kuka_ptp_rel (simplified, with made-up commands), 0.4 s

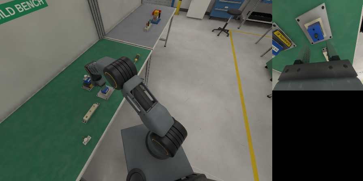R joints -31 50 76 0 55 -99, 536 287 105, 0 0 -100, -77 -64 0, 48. Torso joints 540. Base. Camera 10 148 737, 55 -15 -82, -26 -97 0

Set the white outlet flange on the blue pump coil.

PTP_REL {A1 -5.32, A2 -5.69, A3 10.25, A4 0.26, A5 -3.75, A6 -10.49}
